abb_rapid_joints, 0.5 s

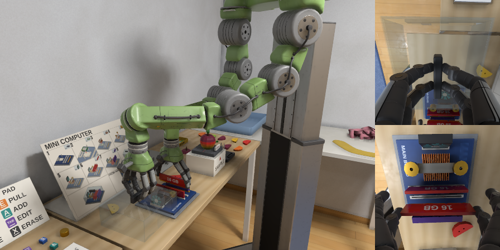R joints -26 -15 50 52 145 106 -139, 430 -31 83, 1 -2 -100, 66 -75 2, 126, tips 19 -86 139, 18 86 139, -18 72 145, -18 -72 145. L joints -5 17 33 42 143 113 -80, 589 150 148, 0 0 -100, 66 -75 0, 8, tips 18 12 146, 18 -12 146, -18 -11 146, -18 13 146. Torso joints 839. Base. Camera 728 961 616, -33 -90 -28, -94 34 1
T_ROB_R: MoveAbsJ [-26.4,-15.3,50.4,52.2,145.3,105.6,-138.6], vmax, fine, tool0;
T_ROB_R: g_MoveTo 126.1;
T_ROB_R: Set_thumb [18.5,-86.3,138.9];
T_ROB_R: Set_index [18.4,86.2,139.2];
T_ROB_R: Set_middle [-18.4,72.5,145.2];
T_ROB_R: Set_ring [-18.4,-71.9,145.4];
T_ROB_L: MoveAbsJ [-5.2,17.1,33.3,42.0,143.4,112.6,-80.3], vmax, fine, tool0;
T_ROB_L: g_MoveTo 8.0;
T_ROB_L: Set_thumb [18.5,12.1,146.1];
T_ROB_L: Set_index [18.4,-11.9,146.0];
T_ROB_L: Set_middle [-18.4,-11.4,146.1];
T_ROB_L: Set_ring [-18.4,12.9,146.5];
Set_torso [838.7];
Set_base [0.0,0.0,0.0];

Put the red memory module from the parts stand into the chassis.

T_ROB_R: MoveAbsJ [-27.6,-13.0,45.2,50.7,147.2,98.4,-133.9], vmax, fine, tool0;
T_ROB_R: Set_thumb [18.1,-86.3,139.0];
T_ROB_R: Set_index [18.4,86.9,138.8];
T_ROB_R: Set_middle [-18.4,53.0,150.3];
T_ROB_R: Set_ring [-18.4,-52.3,150.2];
T_ROB_L: MoveAbsJ [-5.2,16.9,33.5,42.1,143.3,112.8,-80.4], vmax, fine, tool0;
T_ROB_L: g_MoveTo 0.0;
T_ROB_L: Set_thumb [18.4,-5.3,137.6];
T_ROB_L: Set_index [18.4,12.4,133.7];
T_ROB_L: Set_middle [-18.4,12.5,133.8];
T_ROB_L: Set_ring [-18.4,-6.4,138.2];
